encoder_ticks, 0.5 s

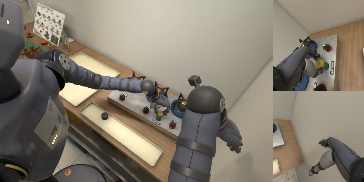R joints 85 18 -57 90 49 -103 55, 608 -59 432, 0 0 -100, 100 0 0, 96, tips 15 -12 123, 21 106 124, 4 106 125, -13 107 122, -28 104 102. L joints 21 36 -21 102 26 -74 27, 567 282 120, 0 0 -100, -100 -2 0, 25, tips 15 -26 124, 24 -66 126, 7 -67 125, -10 -42 56, -22 -41 51. Torso joints 822. Base. Camera 323 -285 871, 10 70 -71, 99 -6 9
3017,2258,1402,3072,2611,871,2671,96,15,-12,123,21,106,124,4,106,125,-13,107,122,-28,104,102,2291,2457,1806,3213,2344,1203,2350,25,15,-26,124,24,-66,126,7,-67,125,-10,-42,56,-22,-41,51,822,0,0,2048

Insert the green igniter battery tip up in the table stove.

3017,2258,1402,3073,2611,871,2671,96,15,-12,123,21,106,124,4,106,125,-13,107,122,-28,104,102,2288,2455,1805,3206,2341,1212,2349,11,17,-44,119,23,-57,123,6,-59,122,-10,-42,56,-21,-41,51,823,0,0,2048
